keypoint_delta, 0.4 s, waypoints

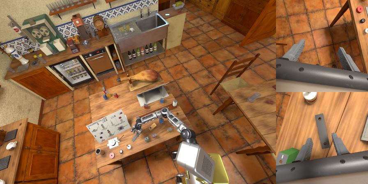R -215 1350 303, -28 89 -35, -77 0 63, 50. L -108 1039 -273, -49 87 6, 11 -1 99, 85. Base. Camera 1421, -12 83 54, 99 14 0

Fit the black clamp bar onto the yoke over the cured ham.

R482553480499499500499499499 L500500500 B500500500
